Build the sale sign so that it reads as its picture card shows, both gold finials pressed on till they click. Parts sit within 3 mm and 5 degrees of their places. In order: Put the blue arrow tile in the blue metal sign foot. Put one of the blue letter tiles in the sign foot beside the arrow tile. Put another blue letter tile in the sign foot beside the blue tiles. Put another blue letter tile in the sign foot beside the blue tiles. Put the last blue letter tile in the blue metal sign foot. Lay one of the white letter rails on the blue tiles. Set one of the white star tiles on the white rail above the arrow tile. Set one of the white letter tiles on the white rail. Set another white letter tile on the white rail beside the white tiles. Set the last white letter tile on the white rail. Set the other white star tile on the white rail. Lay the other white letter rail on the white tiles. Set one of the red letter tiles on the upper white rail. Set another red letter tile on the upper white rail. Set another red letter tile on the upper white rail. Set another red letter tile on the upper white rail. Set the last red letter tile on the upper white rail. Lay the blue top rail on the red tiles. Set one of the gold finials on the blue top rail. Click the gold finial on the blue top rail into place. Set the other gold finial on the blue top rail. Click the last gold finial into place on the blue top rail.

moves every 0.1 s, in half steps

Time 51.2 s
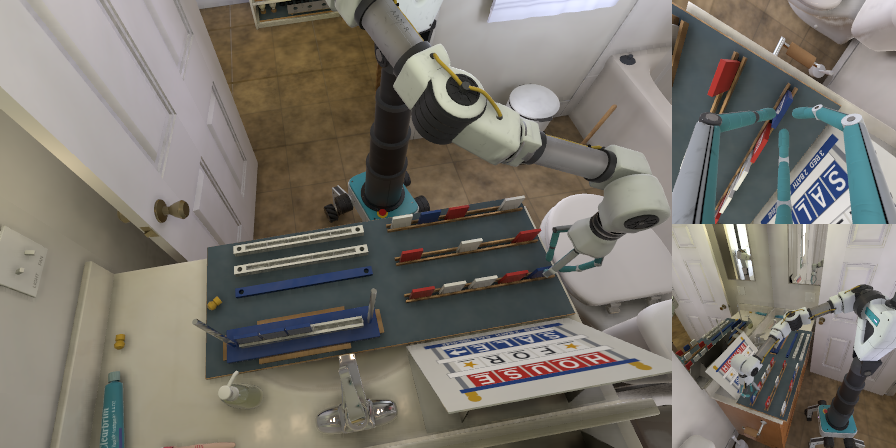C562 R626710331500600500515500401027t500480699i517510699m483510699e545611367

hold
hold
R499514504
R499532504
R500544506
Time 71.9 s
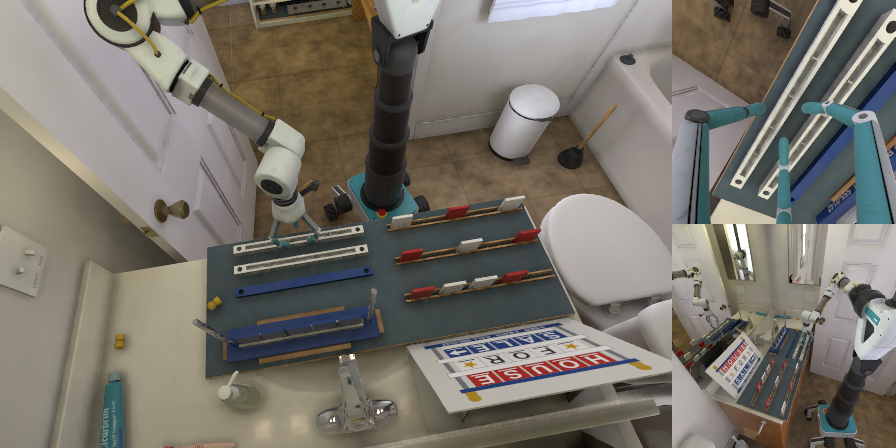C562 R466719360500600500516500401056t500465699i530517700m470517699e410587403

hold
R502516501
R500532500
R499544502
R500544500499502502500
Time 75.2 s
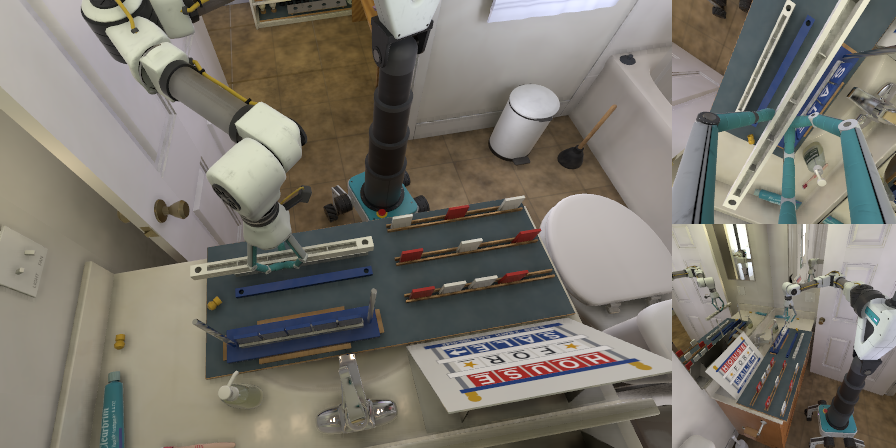C562 R468665319500600502515502401015t500481697i504511695m497511694e416584393

R512432397502500501500
R514456394
R515480405
R513496427e550482445
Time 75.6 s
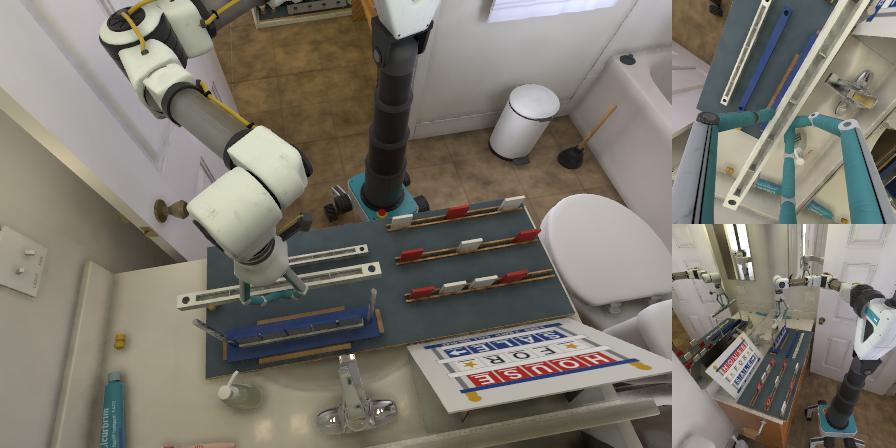C562 R470656300500600504515504401015t500481697i504511695m497511694e426587379

R508500460e530474468
hold
hold
hold
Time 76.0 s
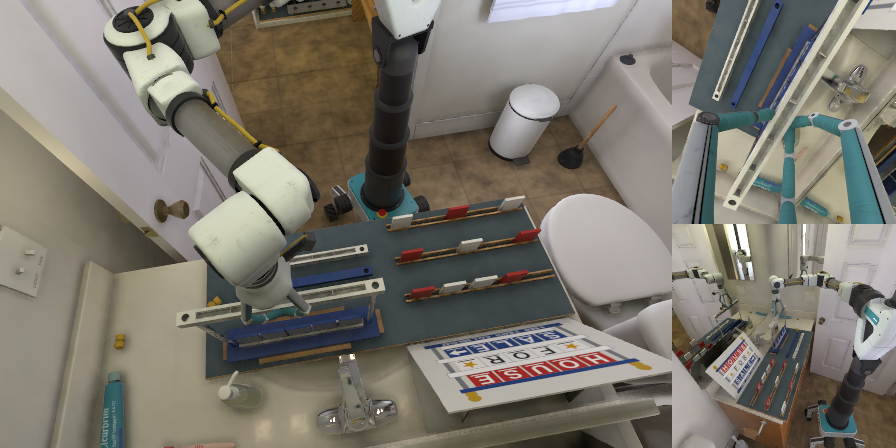C562 R471656295499600503515503401015t500481697i504511695m497511694e430583375

hold
hold
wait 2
R503496505
hold
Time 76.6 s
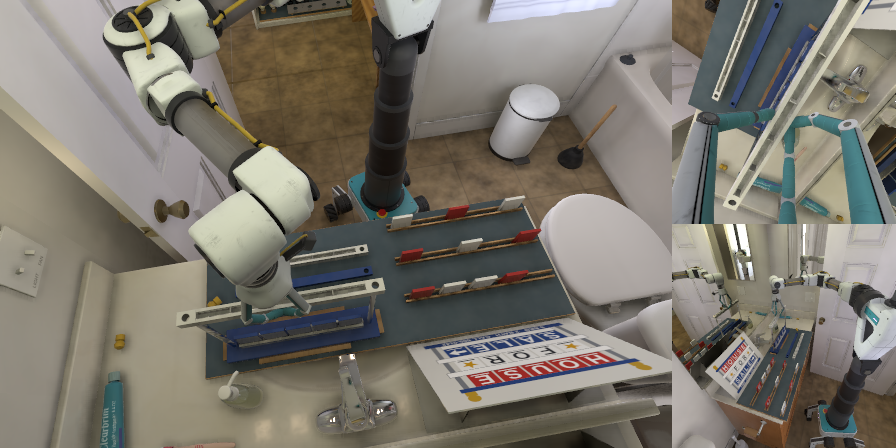C562 R471657295499600503515503401015t500481697i504511695m497511694e430583375

hold
hold
R499504504501500498500
R499510504500500497500
R498516506
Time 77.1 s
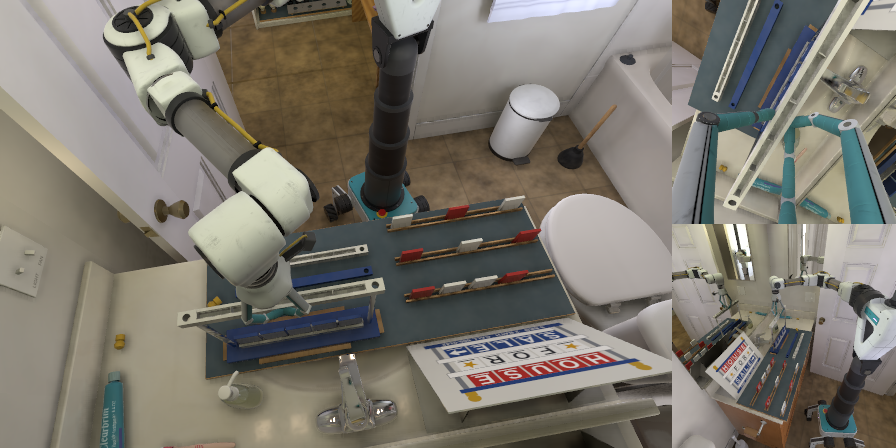C562 R471658295500600503515503401015t500481697i504511695m497511694e430583376

R499516507500500497500
R500516506500500497500
R502514504
R502512504
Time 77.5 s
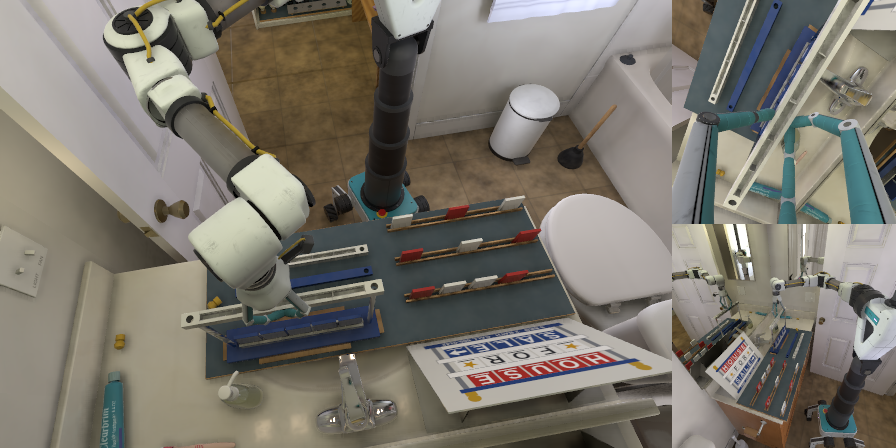C562 R471661295501600503515503401015t500481697i504511695m497511694e429584376

R502510504
R502506504
hold
hold
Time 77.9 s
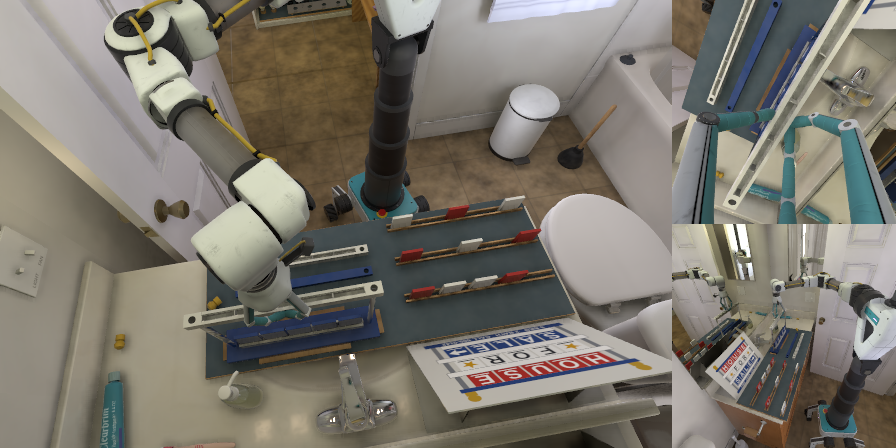C562 R471663295502600503515503401015t500481697i504511695m497511694e429585376

hold
R502518504
R502540504
R502562504
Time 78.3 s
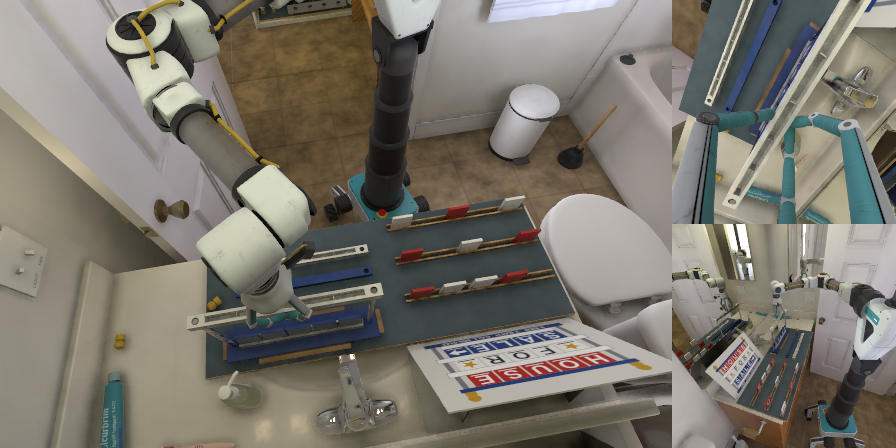C562 R471668295502600503515503401015t500481697i504511695m497511694e429586376

R500568503
R499574504
R499574504
R502574504
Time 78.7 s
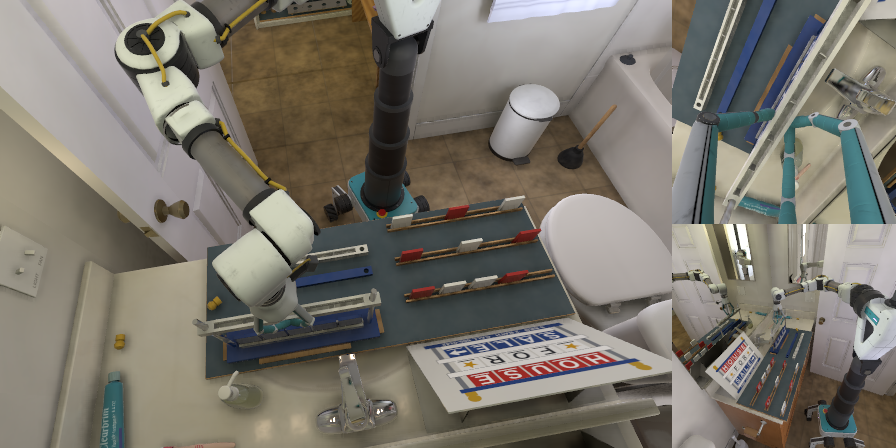C562 R471681295501600503515503401015t500481697i504511695m497511694e430589375

R502574504e513520490
R502574504e516518487
R500574503
R500570503
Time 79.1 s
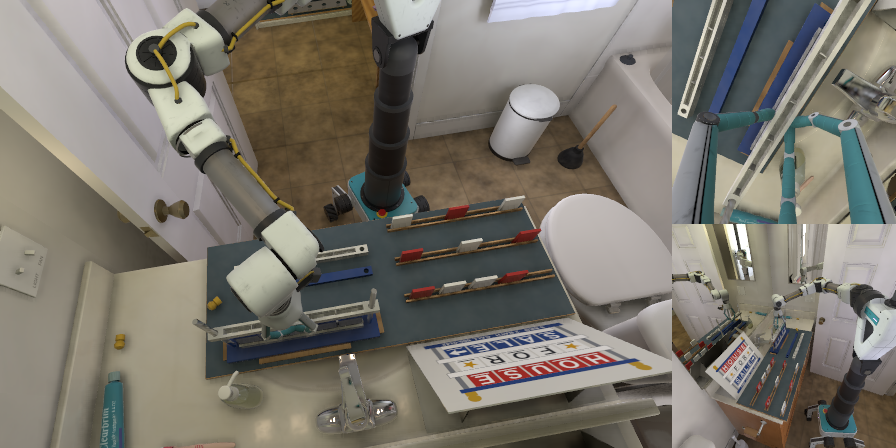C562 R471695295502600503515503401015t500481697i504511695m497511694e433593374

R500564503
R502550504
R500536506
R502520504
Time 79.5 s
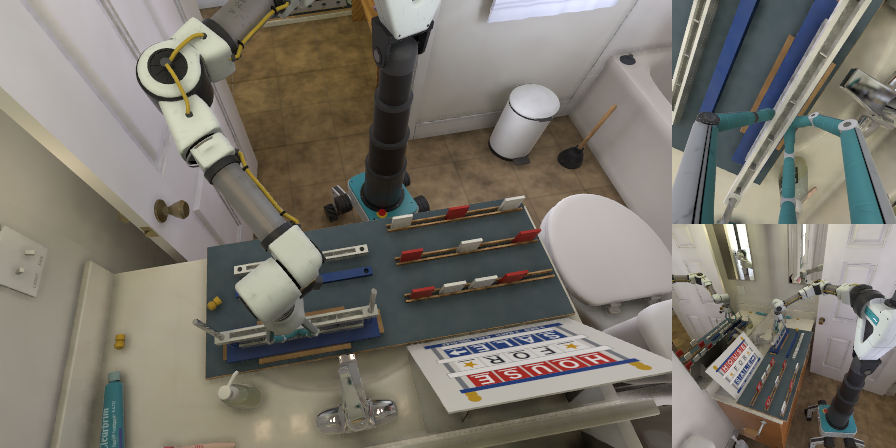C562 R471704295501600503515503401015t500481697i504511695m497511694e435596372

hold
hold
hold
Rt500524492i478483488m521483489
Rt500501500i500500501m500500501
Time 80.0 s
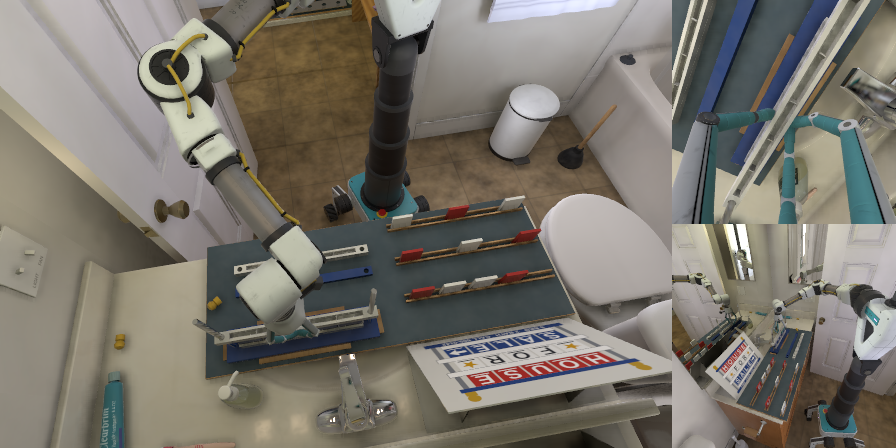C562 R471705295501600503515503401015t500481697i504511695m497511694e435597372

R502500504t500499500i501500500m499500500
Rt500499500i501501500m499501500
Rt500499499i501500499m499500499
Rt500498500i501500500m499500500
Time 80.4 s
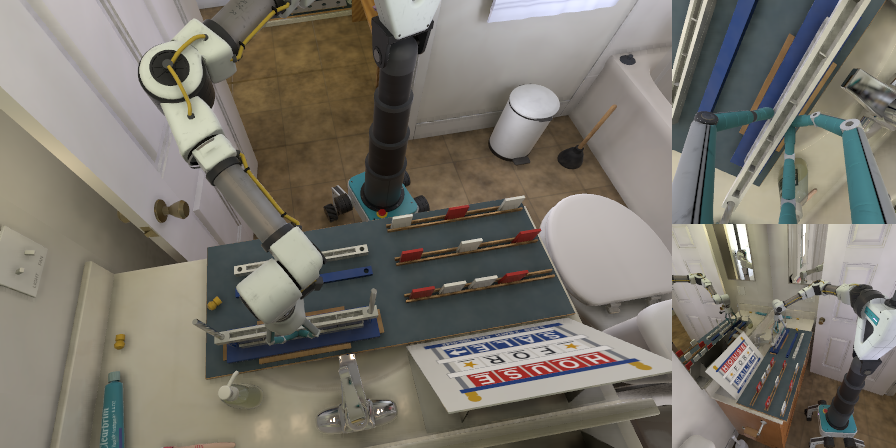C562 R471705295501600503515503401021t500478698i506513696m495513695e435597372

Rt500491500i513504501m487503502
Rt500489502i519504503m484504504
Rt500493502i517502503m484502504
Rt500499501i508500502m491500502
